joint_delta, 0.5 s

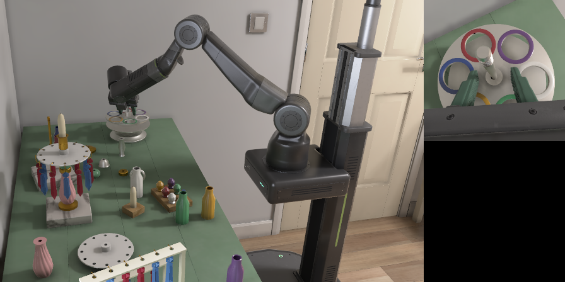R joints 31 63 62 -43 57 -74, 550 -492 114, -22 -53 -82, -92 38 0, 46. Torso joints 449. Base. Camera 785 1353 867, -28 -86 -43, -96 29 6

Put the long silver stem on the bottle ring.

R436449550536518512500 B500500500
